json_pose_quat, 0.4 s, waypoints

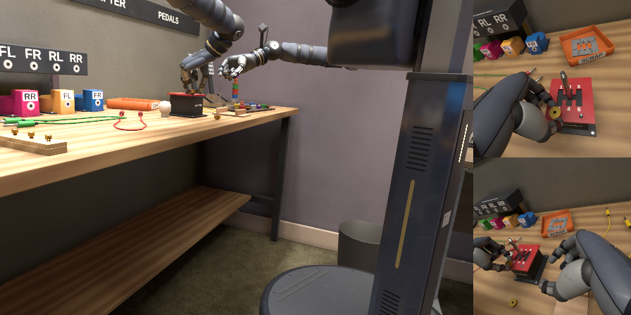R 562 40 894, -33 75 -58, 91 41 1, 17, tips 15 24 125, 15 69 126, 6 43 74, -10 41 66, -21 39 59. L 523 207 842, 26 -21 -94, -64 -77 0, 9, tips 15 -30 124, 15 -64 125, 7 -45 62, -10 -42 56, -22 -42 51. Base. Camera -369 846 882, 71 -67 -22, -67 -74 7
{"right": {"position": [0.562, 0.040, 0.894], "rotation": [0.385, -0.483, -0.745, -0.254], "gripper": 0.017, "thumb": [0.015, 0.024, 0.125], "index": [0.015, 0.069, 0.126], "middle": [0.006, 0.043, 0.074], "ring": [-0.010, 0.041, 0.066], "little": [-0.021, 0.039, 0.059]}, "left": {"position": [0.523, 0.207, 0.842], "rotation": [0.057, 0.927, -0.335, 0.161], "gripper": 0.009, "thumb": [0.015, -0.030, 0.124], "index": [0.015, -0.064, 0.125], "middle": [0.007, -0.045, 0.062], "ring": [-0.010, -0.042, 0.056], "little": [-0.022, -0.042, 0.051]}, "base": [0.000, 0.000, 0.000]}

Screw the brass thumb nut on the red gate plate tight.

{"right": {"position": [0.562, 0.040, 0.895], "gripper": 0.018, "middle": [0.006, 0.044, 0.074], "ring": [-0.010, 0.041, 0.065]}, "left": {"position": [0.512, 0.215, 0.841], "rotation": [0.056, 0.929, -0.328, 0.162], "gripper": 0.010, "thumb": [0.015, -0.029, 0.124], "ring": [-0.010, -0.041, 0.056]}}
